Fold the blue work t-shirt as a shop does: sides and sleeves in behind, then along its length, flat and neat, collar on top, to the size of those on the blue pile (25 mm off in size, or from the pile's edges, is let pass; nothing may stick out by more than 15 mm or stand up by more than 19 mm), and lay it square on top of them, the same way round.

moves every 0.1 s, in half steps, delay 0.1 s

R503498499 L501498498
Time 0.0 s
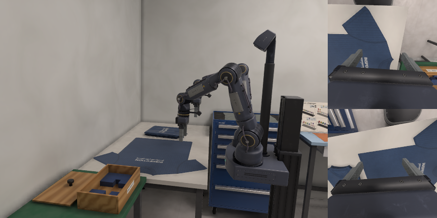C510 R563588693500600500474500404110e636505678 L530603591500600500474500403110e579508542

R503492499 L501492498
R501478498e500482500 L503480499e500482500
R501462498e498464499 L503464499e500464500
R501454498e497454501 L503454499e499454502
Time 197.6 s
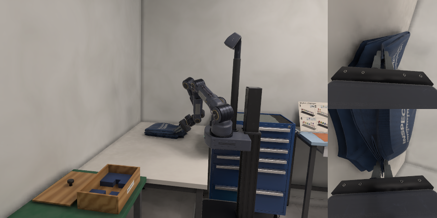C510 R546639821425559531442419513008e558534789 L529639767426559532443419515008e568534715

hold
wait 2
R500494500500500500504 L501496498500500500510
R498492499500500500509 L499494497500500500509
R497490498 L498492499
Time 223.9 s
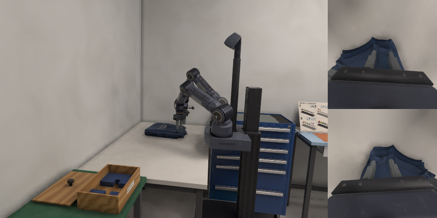C510 R551634816500600500523499403037e564514768 L537634769500600500426500432034e545538701

R505530496 L504532498500502500500
R505528499 L503528499
R502524497 L501522498
R502518497500500500500 L501518498
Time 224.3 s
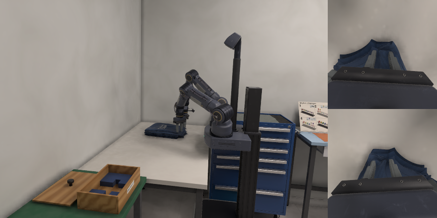C510 R552641815500600500526500403037e561518771 L538641769500600500425500434034e545541702

R502512497 L501514498
R503506499
hold
hold
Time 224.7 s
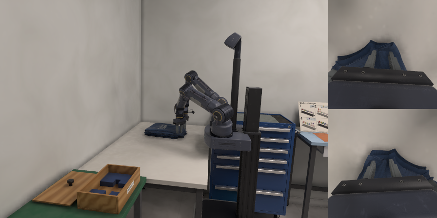C510 R552643815500600500526500403037e560519772 L538643769500600500425500434034e545543703

hold
L502504497
R504500498 L505504496
R505500499 L506502494
R508502498 L508502493
R510502499 L509502492
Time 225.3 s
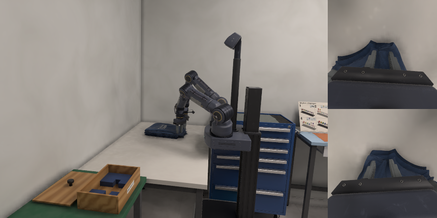C510 R552643815500600500526500403037e561519772 L538643769500600500425500434034e545542703

R510500499 L510502490
R510500499 L509502492
R508500498 L508502493e493504496
hold
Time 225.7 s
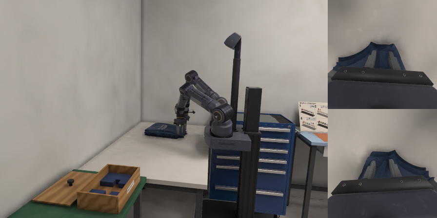C510 R553643815500600500526500403037e561519773 L539643768500600500425500434034e545541703

L506502494
hold
R504500498
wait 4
R504500498
R505500499 L506502494
L508500493
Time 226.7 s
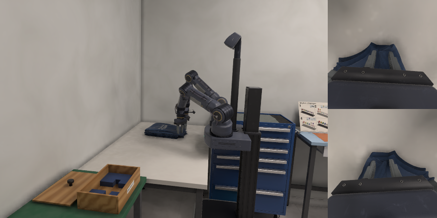C510 R553643815500600500526500403037e561519773 L539643768500600500425500434034e544541702

R505500499 L509500492
R508500498 L511500493
L509500492
L508500493
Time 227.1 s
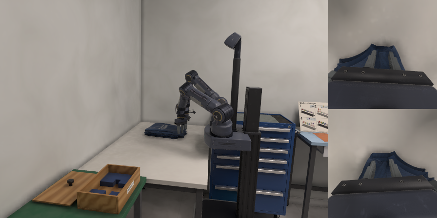C510 R554643816500600500526500403037e561518773 L540643767500600500425500434034e545541702

R505500499 L506500494
L505500496
hold
hold
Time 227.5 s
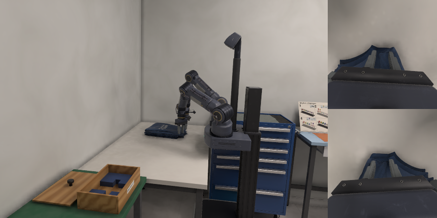C510 R555643816500600500526500403037e562518774 L541643767500600500425500434034e545540702

R504490498 L502492497
R504480498 L502482497
R502468497 L501472498
R499462497500502500500 L500464500
R497458498500504500500 L497460501500496500500
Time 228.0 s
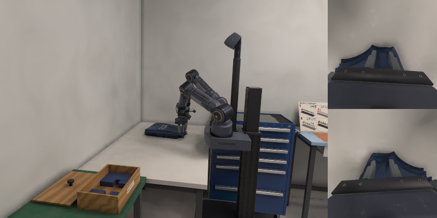C510 R555641816500600500526500403037e563516772 L541641766500600500425500434034e545538701

R493460500500508500500e511484481 L494460499500490500500
R485460503500512500500e508488482 L488460500500488500500
R482462503500512500500 L486462501500488500500
R482470503500508500500 L487470502500490500500
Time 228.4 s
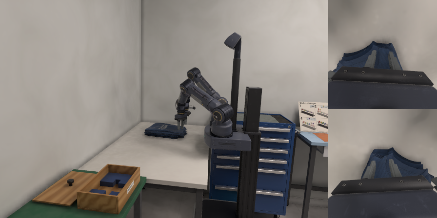C510 R553632816500600500520500402037e565513767 L540632767500600500428500431034e546535699

R486480501500506500500 L490478501500494500500
R490488501
R498494499
hold
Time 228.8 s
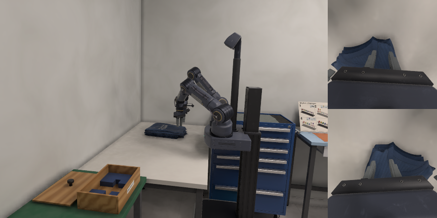C510 R550627817500600500516500401037e565512764 L537627767500600500432500427034e546533698

hold
R509500505500496500497 L504500489500502500497
R516502512500492500489 L505500480500506500490
R523504520500488500500e498508520 L508504470502510501500
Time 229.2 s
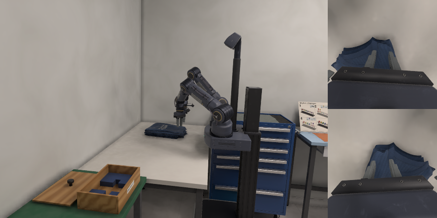C510 R551628818500600500517500401037e565512765 L538628766500600500431500428034e546533698

R527508525500484500480e493512519 L510508462502512501481
R531512530500480500500e497514529 L512512459500514500500
R531516530500478500492 L512514459500516500489
R526518527502476501500 L511520465500516500500
